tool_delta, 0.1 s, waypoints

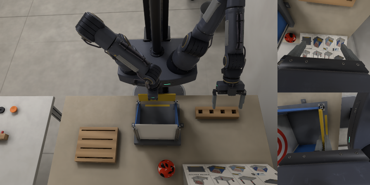R -22 1048 512, 0 100 0, 4 0 100, 4. L 321 1005 428, -2 82 -58, 100 0 -4, 110. Base. Camera 2072, -8 89 46, 100 9 0

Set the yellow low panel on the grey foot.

R500500508500499501496 L500500500500500500500 B500500500
